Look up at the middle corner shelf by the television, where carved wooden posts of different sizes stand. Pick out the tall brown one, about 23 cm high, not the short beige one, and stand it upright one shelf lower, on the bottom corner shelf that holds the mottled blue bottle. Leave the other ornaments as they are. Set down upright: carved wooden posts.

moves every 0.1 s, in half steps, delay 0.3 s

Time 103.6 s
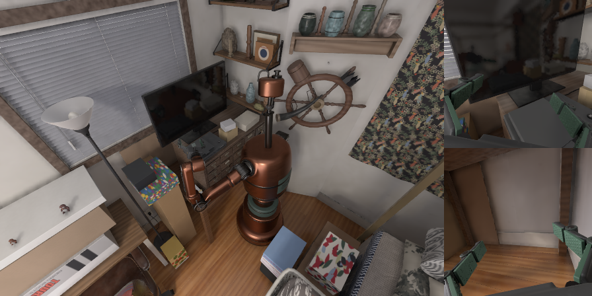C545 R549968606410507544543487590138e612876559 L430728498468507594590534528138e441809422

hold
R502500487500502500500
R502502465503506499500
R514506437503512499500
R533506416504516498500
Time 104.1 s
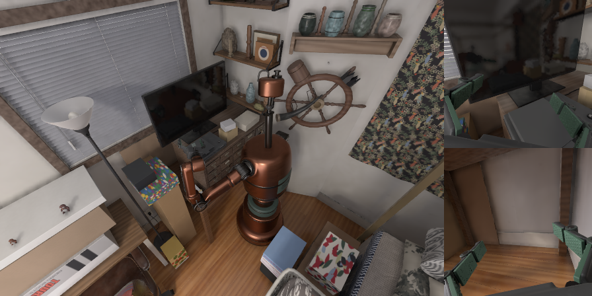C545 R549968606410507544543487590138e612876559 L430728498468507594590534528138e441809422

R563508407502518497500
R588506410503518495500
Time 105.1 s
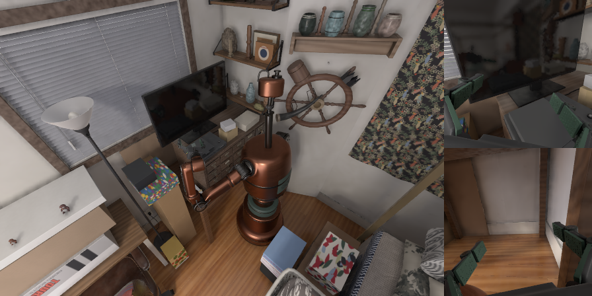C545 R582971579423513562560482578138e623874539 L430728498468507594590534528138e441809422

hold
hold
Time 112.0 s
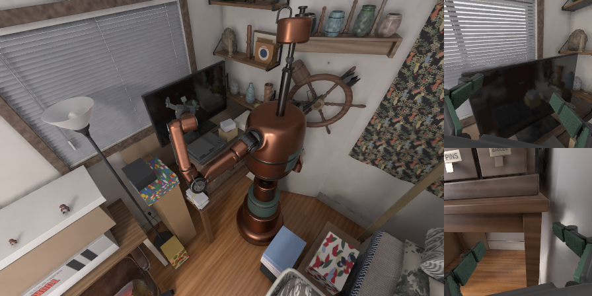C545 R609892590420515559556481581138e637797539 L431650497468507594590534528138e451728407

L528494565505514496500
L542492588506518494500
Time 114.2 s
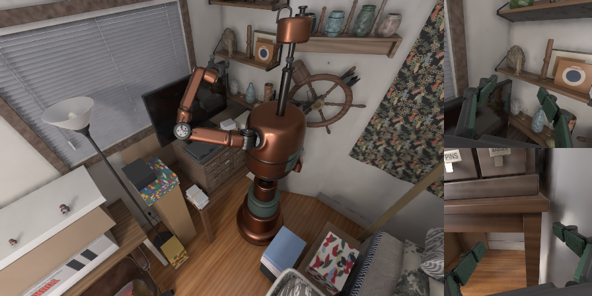C545 R609892590420515559556481581138e637797539 L490628583519505598597514481087e433681464

L590458599496510492500
L589458601496510492500
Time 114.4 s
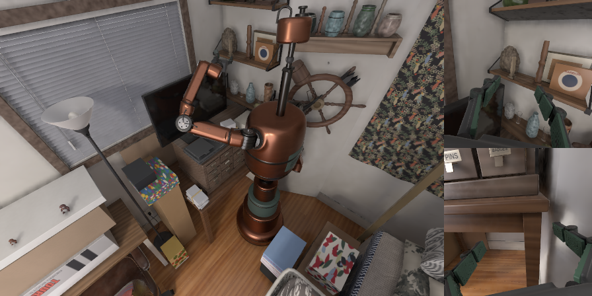C545 R609892590420515559556481581138e637797539 L498625591522506597597512477080e435676475

L587460600496508492500
L586460601496508492500
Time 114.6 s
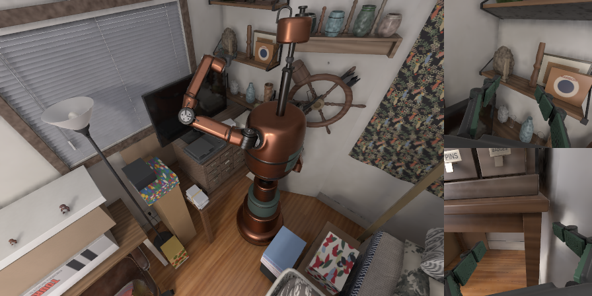C545 R609892590420515559556481581138e637797539 L506621599525507596596510474080e439671486

L583462599497508493500
L578466596497508493500
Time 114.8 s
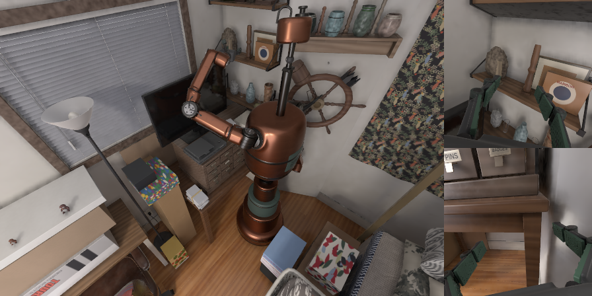C545 R609892590420515559556481581138e637797539 L513618608528508596595507471080e443667496

L567470584497506493500
L554476570496504495500
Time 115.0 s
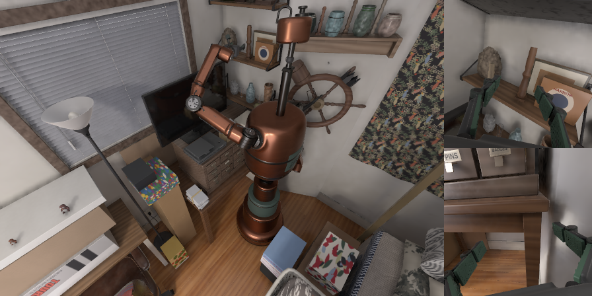C545 R609892590420515559556481581138e637797539 L521614617531510595595504469080e449663505

L536484546
L519490522
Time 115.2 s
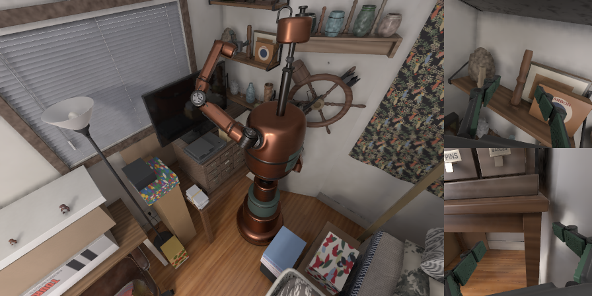C545 R609892590420515559556481581138e637797539 L528612625533510594594502466080e456660513

L506496506
hold
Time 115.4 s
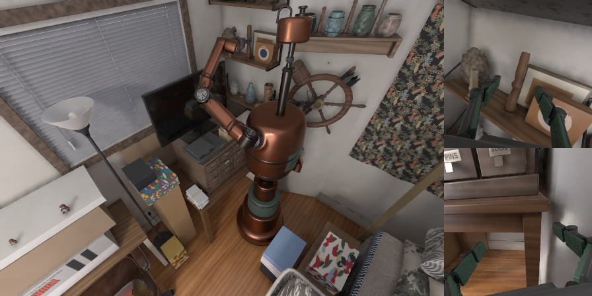C545 R609892590420515559556481581138e637797539 L532610631535511593594500465080e462658519

L497500498501500498500
hold
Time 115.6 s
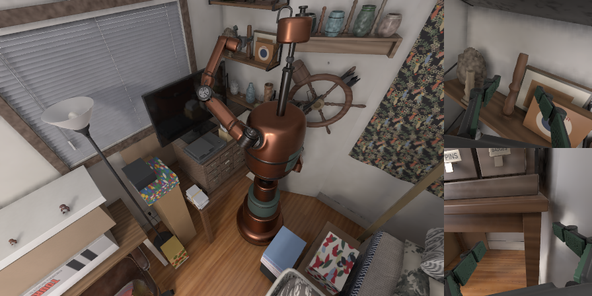C545 R609892590420515559556481581138e637797539 L534609633535511593594500465080e465657522

L500500500
L504498508
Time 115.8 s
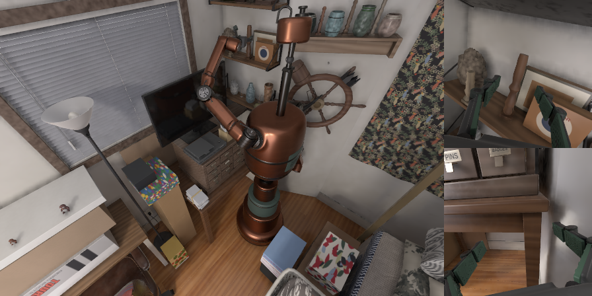C545 R609892590420515559556481581138e637797539 L534609633535511593594500465080e465656522

L510500521
L516500540
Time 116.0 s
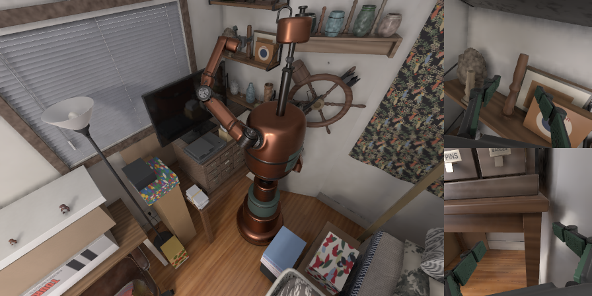C545 R609892590420515559556481581138e637797539 L534609633535511593594500465080e465657522

L523502559
L527502571
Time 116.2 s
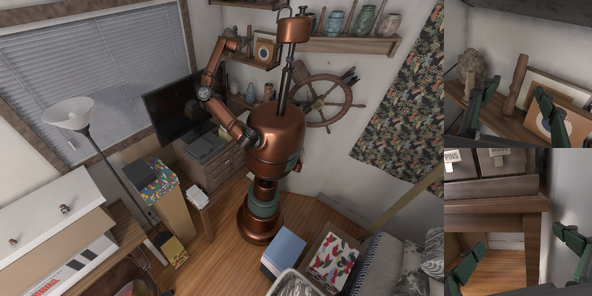C545 R609892590420515559556481581138e637797539 L534609633535511593594500465080e465657522

L529502575
L526502568
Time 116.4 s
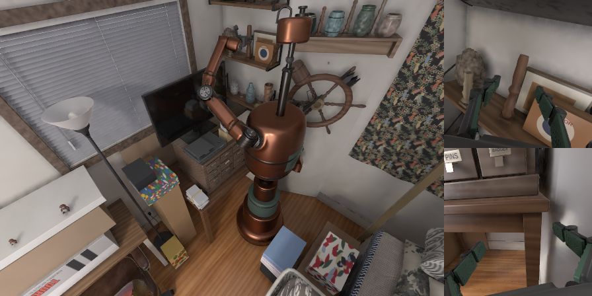C545 R609892590420515559556481581138e637797539 L535609637535511593594500465080e467657524

L522500561
L516500547
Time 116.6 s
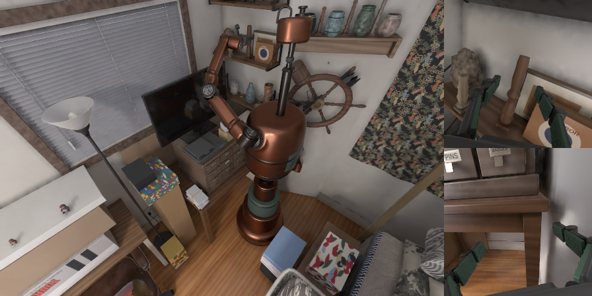C545 R609892590420515559556481581138e637797539 L538609643535511593594500465080e471656527

L511498537
L509498523
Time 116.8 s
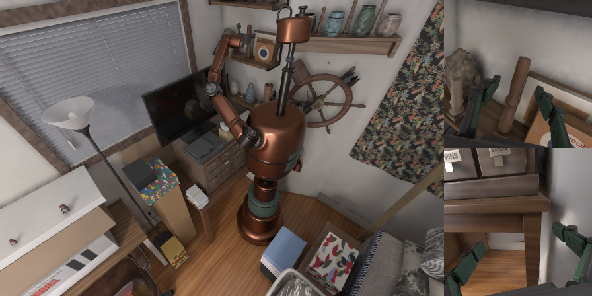C545 R609892590420515559556481581138e637797539 L540610650535511593594500465080e477656531

hold
L502498501
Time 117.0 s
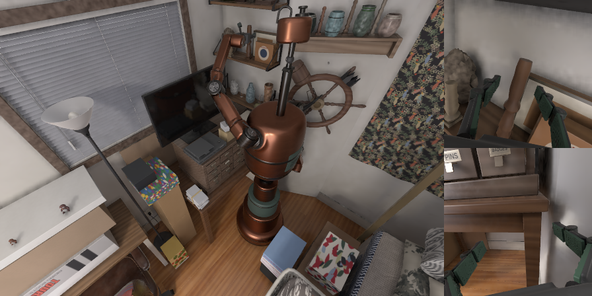C545 R609892590420515559556481581138e637797539 L542610654535511593594500465080e481656534

L498500499500500500460
L498500499500500500460
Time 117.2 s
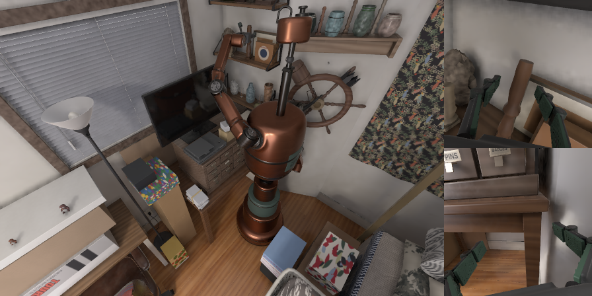C545 R609892590420515559556481581138e637797539 L543610656535511593594500465080e483656535

L498500499500500500460
L501500498500500500460
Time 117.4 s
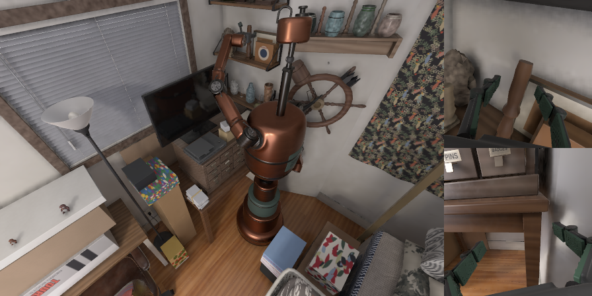C545 R609892590420515559556481581138e637797539 L543609656535511593594500465080e484656536

L501500498500500500460
L498500499500500500460
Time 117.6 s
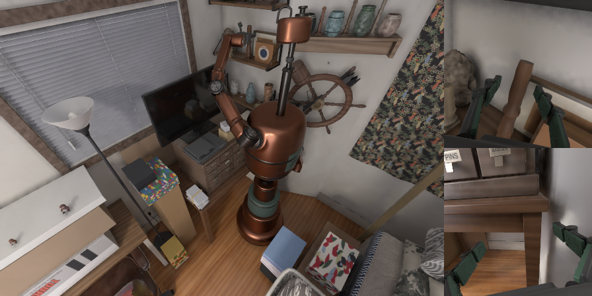C545 R609892590420515559556481581138e637797539 L543609656535511593594500465072e484656536

L498498499500500500460
L498500499500500500460
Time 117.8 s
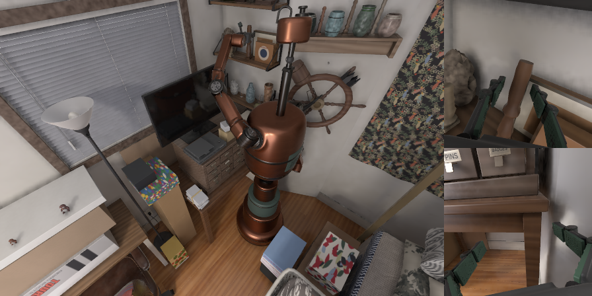C545 R609892590420515559556481581138e637797539 L543610656535511593594500465055e484656536

L500500500500500500467
hold
